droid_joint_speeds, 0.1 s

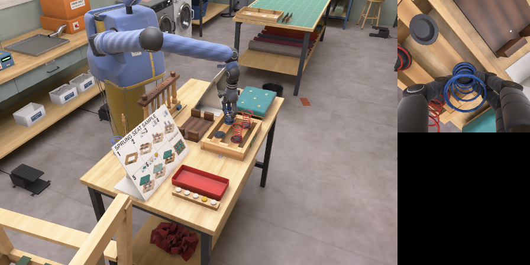R joints 109 4 -116 80 -69 23 10, 836 109 972, 0 0 -100, -91 41 0, 40, tips 0 -31 176, 15 31 178, -15 31 178. Torso joints 677. Base. Camera 1865 -1124 1992, -59 56 -58, 69 72 0

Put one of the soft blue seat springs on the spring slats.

[0.00, 0.00, 0.00, 0.00, 0.00, 0.00, 0.00, 0.75, 0.000, -0.119, 0.028, 0.000, 0.102, 0.018, 0.000, 0.101, 0.019, 0.000, 0.000, 0.000, 0.00]
